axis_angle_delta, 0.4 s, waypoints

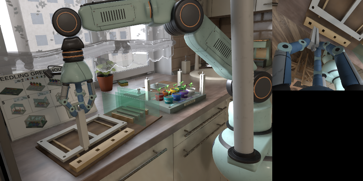R 280 548 192, -1 -1 -100, 13 -99 0, 14, tips 0 -28 147, 7 5 147, -7 4 147. Base. Camera -236 773 397, 72 -63 -28, -67 -74 -7

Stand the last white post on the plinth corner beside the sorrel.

position: 1.1 -13.3 5.8; rotation: -0.14 -0.08 -0.99 3.2; gripper: 0.0; thumb: 0.0 1.4 -0.5; index: -0.2 -0.9 -0.3; middle: 0.3 -1.0 -0.4
